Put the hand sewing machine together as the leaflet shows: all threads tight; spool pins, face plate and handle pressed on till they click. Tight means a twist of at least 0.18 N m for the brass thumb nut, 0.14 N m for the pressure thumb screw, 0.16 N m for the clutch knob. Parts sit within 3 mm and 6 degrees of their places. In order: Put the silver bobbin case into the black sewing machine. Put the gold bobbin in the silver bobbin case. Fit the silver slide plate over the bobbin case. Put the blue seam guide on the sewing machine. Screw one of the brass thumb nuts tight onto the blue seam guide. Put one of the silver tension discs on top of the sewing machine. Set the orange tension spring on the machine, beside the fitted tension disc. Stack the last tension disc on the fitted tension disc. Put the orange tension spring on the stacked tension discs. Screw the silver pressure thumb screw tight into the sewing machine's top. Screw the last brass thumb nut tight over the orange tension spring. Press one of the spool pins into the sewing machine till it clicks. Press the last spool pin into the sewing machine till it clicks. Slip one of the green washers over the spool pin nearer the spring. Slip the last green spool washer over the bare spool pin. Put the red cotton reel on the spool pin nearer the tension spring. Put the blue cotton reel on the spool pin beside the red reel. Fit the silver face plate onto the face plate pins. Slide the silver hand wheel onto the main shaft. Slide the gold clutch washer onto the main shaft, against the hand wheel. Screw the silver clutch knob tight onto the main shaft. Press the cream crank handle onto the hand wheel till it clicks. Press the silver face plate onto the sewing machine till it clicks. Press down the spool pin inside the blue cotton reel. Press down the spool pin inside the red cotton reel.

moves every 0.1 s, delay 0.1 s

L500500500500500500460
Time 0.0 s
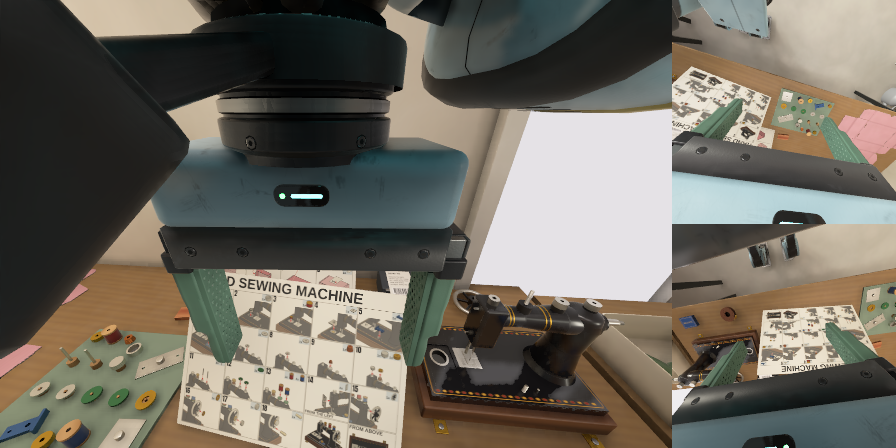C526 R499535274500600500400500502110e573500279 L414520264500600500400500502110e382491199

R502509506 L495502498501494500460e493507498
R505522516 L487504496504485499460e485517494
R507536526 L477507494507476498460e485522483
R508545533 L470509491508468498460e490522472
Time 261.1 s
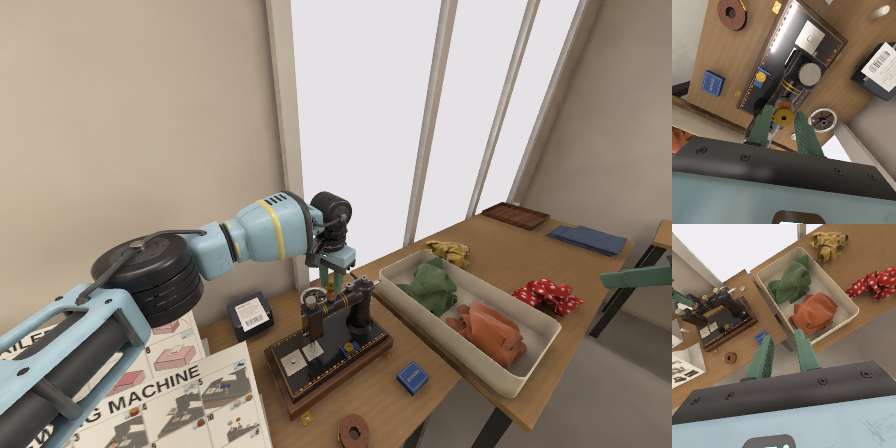C526 R605555314485573566597500522030e648553220 L499602360499600500414499552031e441549309

L500500500500448500500
L500500500500446500500
L500500499500446500500
L500500499500446500500e499496500
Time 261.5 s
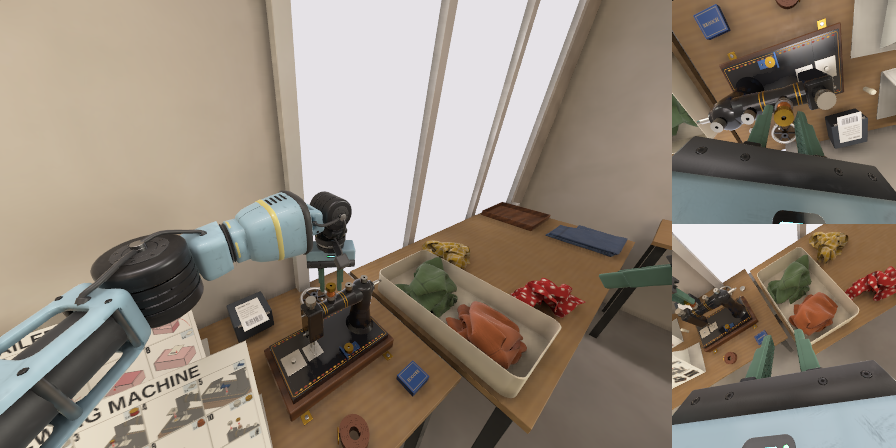C526 R605555314485573566597500522030e648553220 L499602359499600500403499474031e441549309

L500500500500446500500
L500499500500446500500
L500500499500446500500
L500500500500446500500
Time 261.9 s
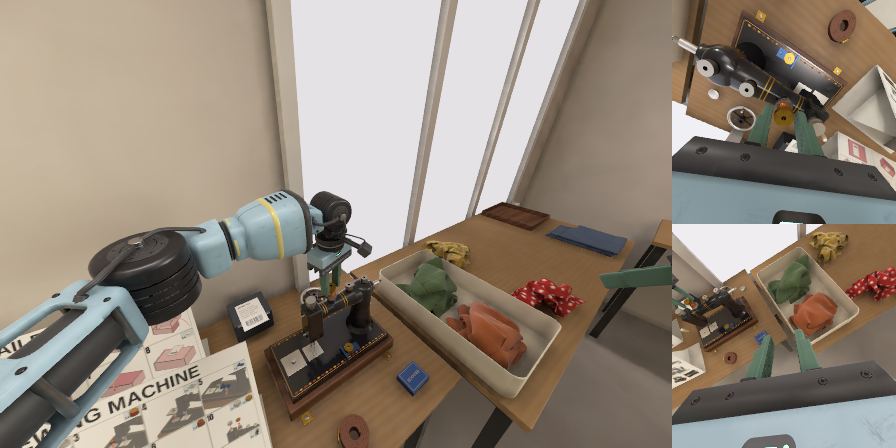C526 R605555314485573566597500522030e648553220 L499602359499600500453499411031e441548309

L500500500500446500500
L500500500500446500500
L500500500500446500500
L500500500500446500500
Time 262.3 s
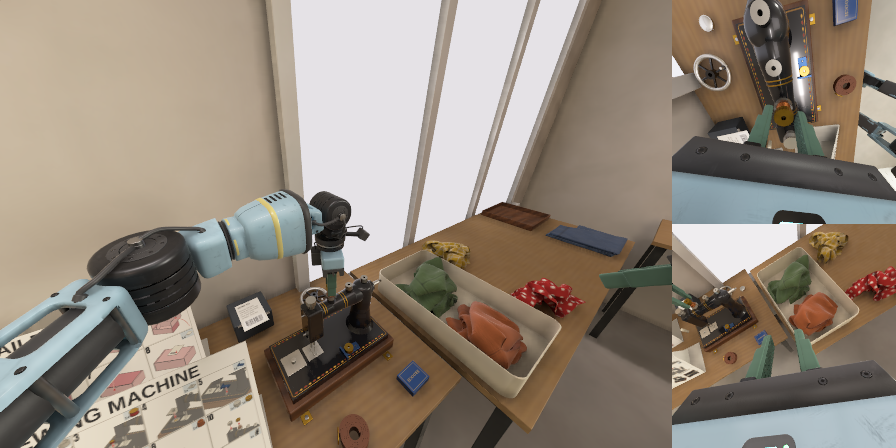C526 R605555314485573566597500522030e648553220 L499602359499600500534500406031e441548309

L500500500501447500500
L500500500500447500500
L500500500500446500500
L501500500500446500500
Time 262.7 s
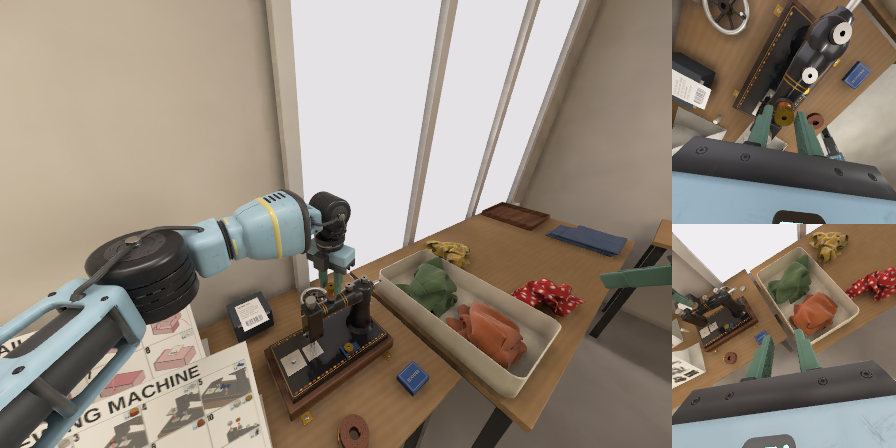C526 R605555314485573566597500522030e648553220 L499602359500600500592500460031e441548309

L501500500500446500500
L500500500500446500500
L500500500500446500500
L500500500500446500500
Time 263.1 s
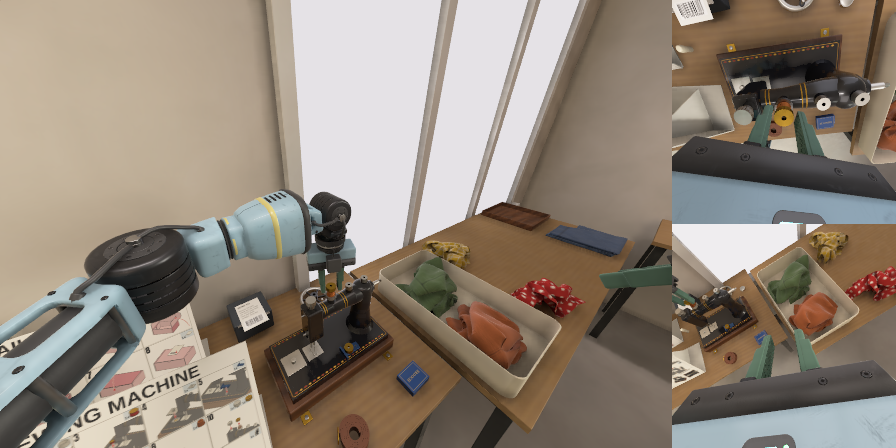C526 R605555314485573566597500522030e648553220 L499602359500600501591500541031e440547309

L500500500499446500500
L500500500499446500500
L500500500500447500500
L500500500500446500500e502494499
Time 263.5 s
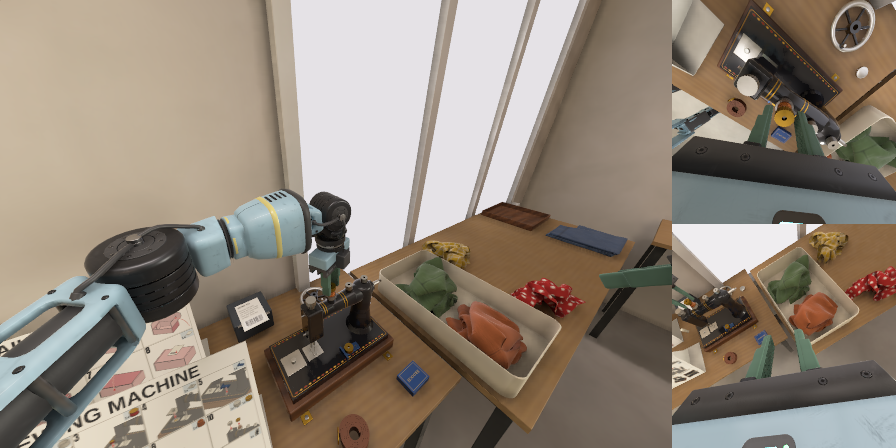C526 R605555314485573566597500522030e648553220 L499602359500600500542500591031e441547309

L500500501500446500500
L500499500500450500488
L500501500499469500500
hold
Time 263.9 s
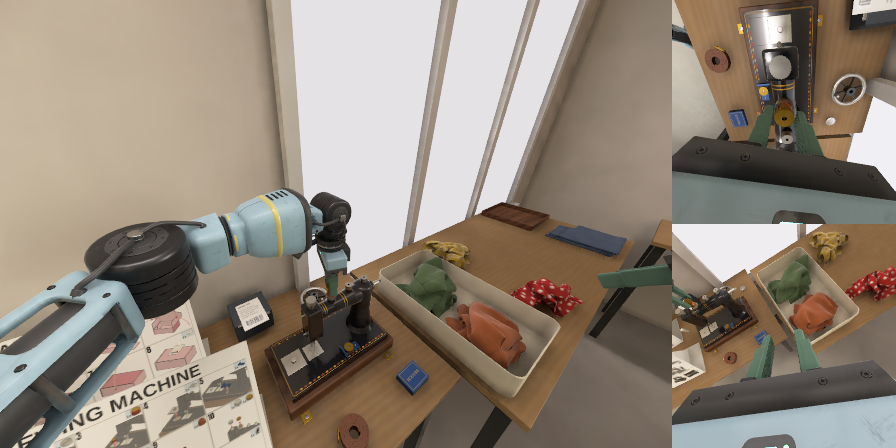C526 R605556314485573566597500522030e648553220 L499602360499600500466500594024e441545309

L500500500
hold
L500500500500500500495
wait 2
L500500500500523500500
L500500500500546500500
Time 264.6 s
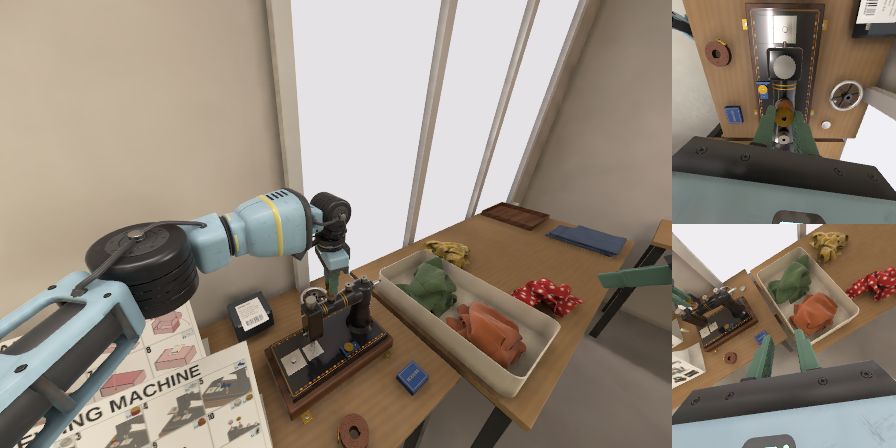C526 R605556314485573566597500522030e648553220 L499602360499600500469500595023e442545309

L500500500500553500500
L500500500500553500500
L500500500500553500500
L500500500500554500500
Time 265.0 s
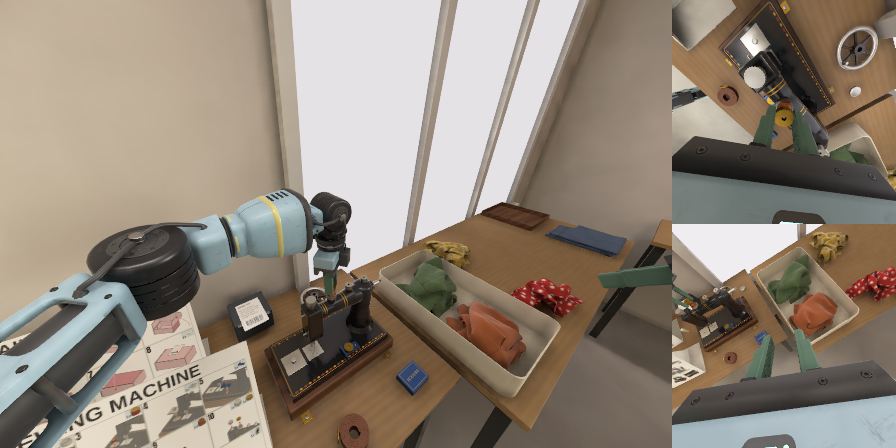C526 R605556314485573566597500522030e648553220 L499602360499600500538500593023e442546309

L500500500500554500500
L500500500500554500500
L500500500500555501500
L500500500500554501500
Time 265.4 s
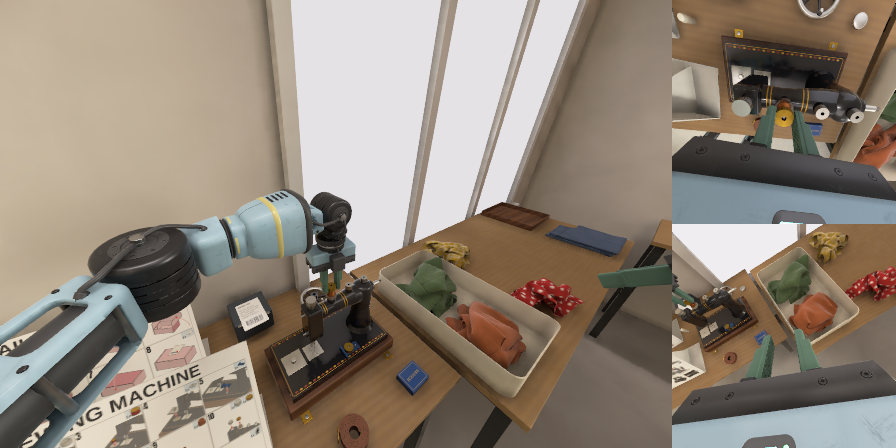C526 R605556314485573566597500522030e648553220 L499602360499600500597501525023e442547309

L500500500499553500500
L500500500499554500500
L500500500500554501500
L500500500500554500500
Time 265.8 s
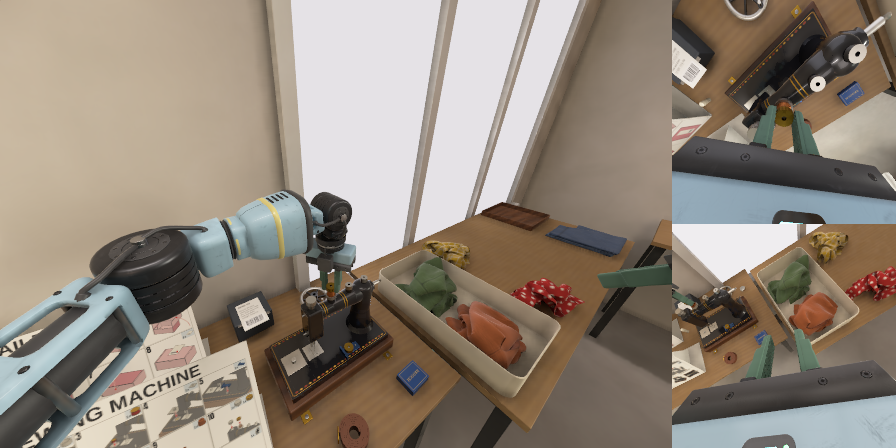C526 R605556314485573566597500522030e648553220 L499602360499600500585501447023e442548309

L500500500500554500500
L500500500500554500500
L500500500500554500500
L500500500500554500500
